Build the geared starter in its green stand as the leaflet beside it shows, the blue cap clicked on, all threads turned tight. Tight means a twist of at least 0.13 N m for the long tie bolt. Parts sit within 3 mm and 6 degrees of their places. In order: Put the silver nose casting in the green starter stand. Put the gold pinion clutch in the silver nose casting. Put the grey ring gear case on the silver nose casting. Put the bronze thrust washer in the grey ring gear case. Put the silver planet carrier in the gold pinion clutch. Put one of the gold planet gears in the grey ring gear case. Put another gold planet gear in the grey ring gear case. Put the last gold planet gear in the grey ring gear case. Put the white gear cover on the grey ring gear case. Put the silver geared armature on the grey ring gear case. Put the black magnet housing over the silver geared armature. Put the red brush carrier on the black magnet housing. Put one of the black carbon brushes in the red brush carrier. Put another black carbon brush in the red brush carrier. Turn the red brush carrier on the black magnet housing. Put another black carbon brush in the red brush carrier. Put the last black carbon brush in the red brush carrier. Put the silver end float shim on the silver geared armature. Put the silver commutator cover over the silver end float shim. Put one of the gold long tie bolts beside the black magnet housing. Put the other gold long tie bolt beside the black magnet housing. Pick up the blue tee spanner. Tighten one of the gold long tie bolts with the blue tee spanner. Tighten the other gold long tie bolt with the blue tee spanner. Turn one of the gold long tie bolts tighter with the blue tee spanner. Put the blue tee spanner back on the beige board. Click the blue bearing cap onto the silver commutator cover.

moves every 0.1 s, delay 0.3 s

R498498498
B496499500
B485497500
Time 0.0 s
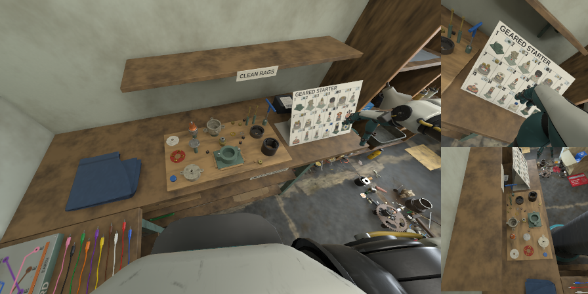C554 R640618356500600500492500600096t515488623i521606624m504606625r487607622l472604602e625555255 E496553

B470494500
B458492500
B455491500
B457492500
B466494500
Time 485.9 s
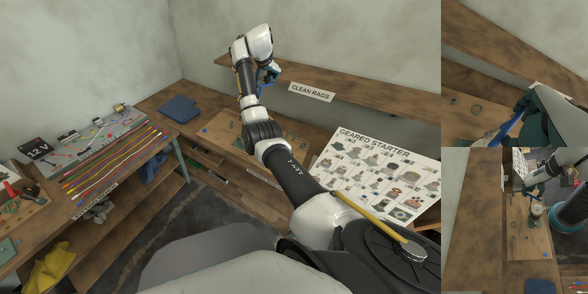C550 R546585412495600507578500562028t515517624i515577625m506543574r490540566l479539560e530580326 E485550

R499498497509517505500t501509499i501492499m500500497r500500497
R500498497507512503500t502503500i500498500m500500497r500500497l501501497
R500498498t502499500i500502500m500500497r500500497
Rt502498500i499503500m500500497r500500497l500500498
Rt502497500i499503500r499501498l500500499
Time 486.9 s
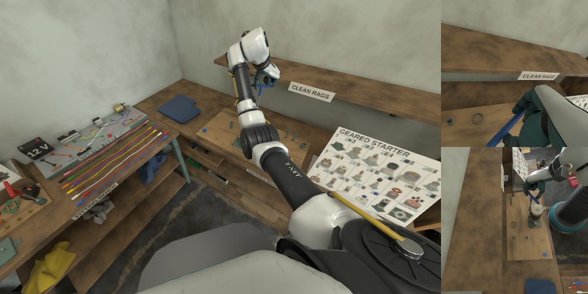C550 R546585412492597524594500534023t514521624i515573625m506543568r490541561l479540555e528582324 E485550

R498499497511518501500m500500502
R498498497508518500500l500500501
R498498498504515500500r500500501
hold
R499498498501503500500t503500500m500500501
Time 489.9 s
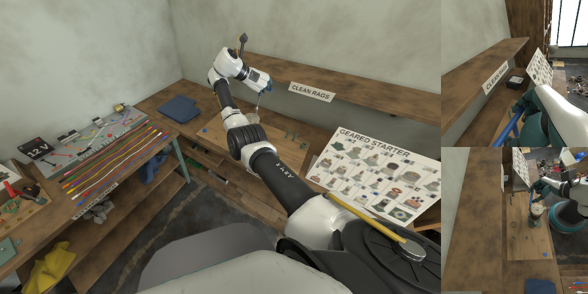C550 R547584412536571561587499450027t510518624i516576626m506543573r490540565l479539559e518580323 E485550

R499499499
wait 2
R500497498499495502500
R501495498497489503500
R502490498494485504500
R502485499491482504500
R502480500485478505500
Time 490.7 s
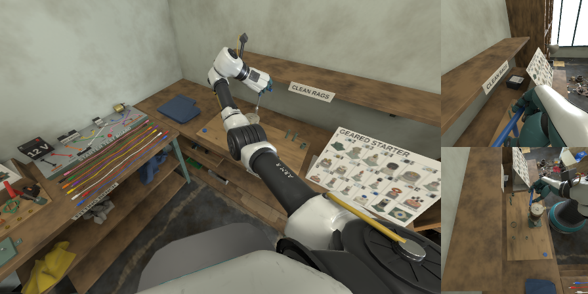C550 R547584412532572561589500454027t511518624i516575625m506543573r490540565l479539559e519583322 E485550

R502480500479473504500t501500500i500501500m500500501r500500501l500500501
R502485501476467502500
R501492502476463500500t500499500m500500501r500500501
R500497502478461497500
R500497501481460494500
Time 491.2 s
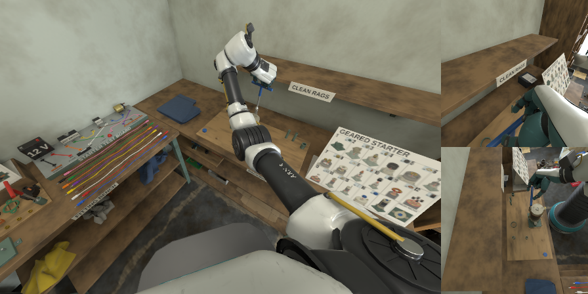C550 R547579412508585552599500485026t515518624i515575625m506543573r490540565l479539559e522581324 E485550

R499498501483459492500
R498497501484460490500
R497497501485461487500
R497498500486461483500
R496498499488460481500
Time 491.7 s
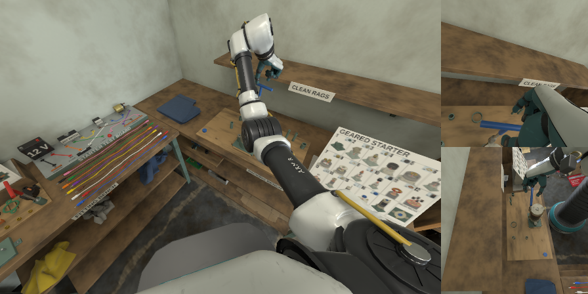C550 R547578412492599515586500550027t515517624i515576625m506543574r490540566l479539560e529577327 E485550

R496498499491460481500
R497499498495460486500
R498499497498460493500
R500498496500460498500
R500498497501461500500
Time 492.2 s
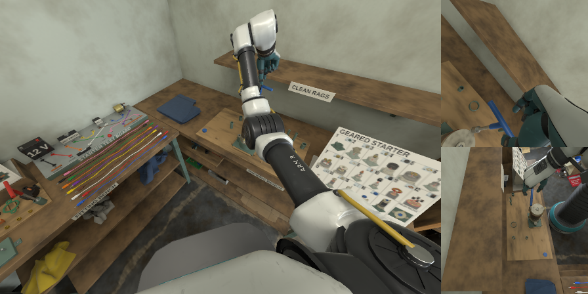C550 R546577412521598494528499596027t515517624i515576625m506543574r490540566l479539560e530576327 E485550

R500498497501460500500
R499498497500460500500
R499498497500460500500
R499498497500460500500
R500498497500460501500
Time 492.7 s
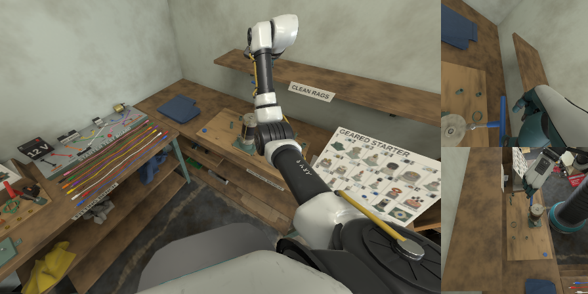C550 R546578412524597509466499594027t515517624i515576625m506543574r490540566l479539560e539581326 E485550

R501497497500460501500
R501498497502460499500
R500498497505462498500
R499499496508468498500
R499500496510476499500
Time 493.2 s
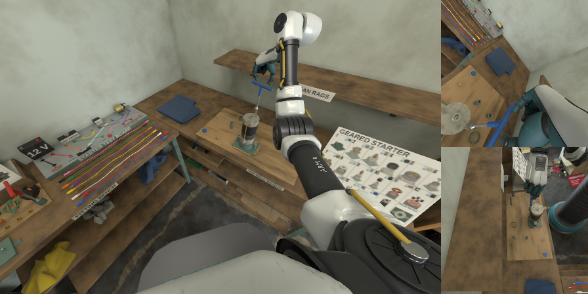C550 R546577412513596523414500551027t515517624i515576625m506543574r490540566l479539560e552575328 E485550

R500506497507487499500
R500513498503495500500
R499516498
R499515499499502500500
R499508499493509501500
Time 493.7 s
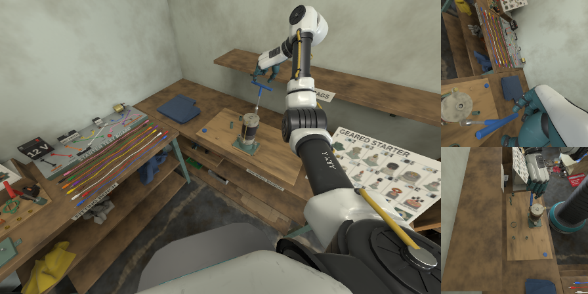C550 R546578412501592538400500504027t515517624i515576625m506543574r490540566l479539560e556570328 E485550

R498501500487517501500
R498497500490522501500
R497497499496522501500
R499498498500522500500
R499498498500523500500
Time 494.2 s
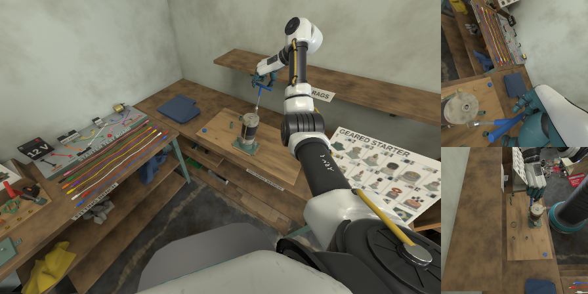C550 R546585412504595530401499515027t515517624i515576625m506543574r490540566l479539560e555572328 E485550

R498499499500523500500
R498498499500523500500
R499498499500522500500t503501500i499500500
R499498499500523500500t505501500
R499498499500523500500t506501500
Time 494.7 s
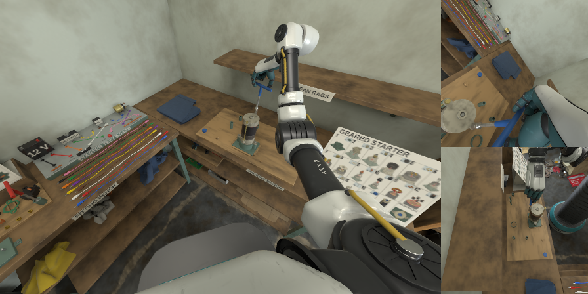C550 R546585412513597522414499551028t512517624i516576625m506543574r490540566l479539560e553580326 E485550

R499498499500521499500i498500500
R499498499500514499500t507501501
Rt508501500
R499498498501502500500
Rt509502500i498499499
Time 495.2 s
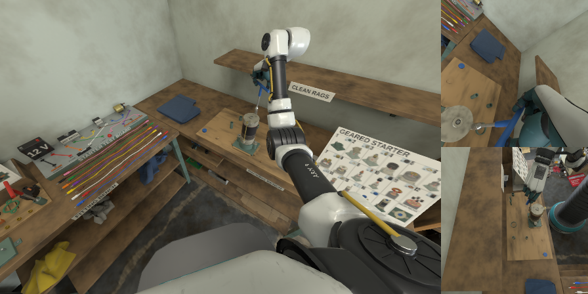C550 R546585412520597516439500579028t511517624i516577626m506543574r490540566l479539560e547585325 E485550

hold
Rt509502500
Rt509502500i498499500
hold
R498497498t509502500
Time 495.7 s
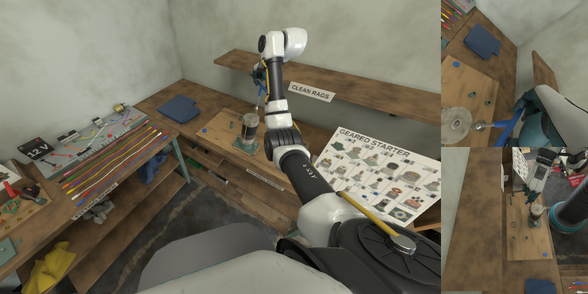C550 R546585412521597515443499582028t513517624i515577625m506543574r490540566l479539560e546586324 E485550

hold
hold
R499497498500489500500t505506500i499494500
R499498497500476500500t502505500i500495500
R500498496500469500500t500505500
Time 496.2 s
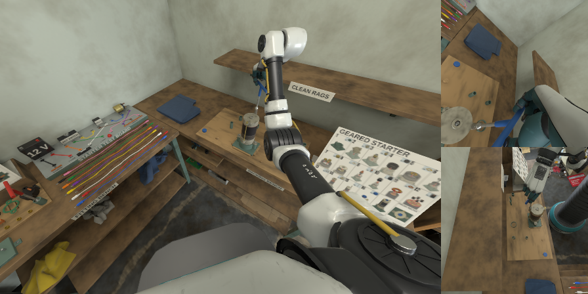C550 R546585412521597515443500582028t514517624i515577625m506543574r490540566l479539560e546585324 E485550

R499499496501467500500t499507499i501492499
R499499496501467500500t501521495i503478494m500500497r500500498l500500498
R500499496501467500500t503530490i505469489r500500497l501500497
R500499496507467498500t500494501i499508501m500500501r500500501l500500501
R500498495513469498500t500486503i497518504l500500502
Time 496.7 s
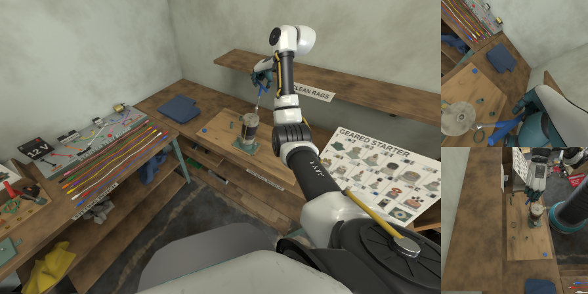C550 R545585412514597522416500555020t515522624i515571625m506543574r490540566l479539560e552581326 E485550

R500498495511480498500t499484503i495520504
Rt500494501i498506501
Rt499500500i500498500
Rt500502500
hold
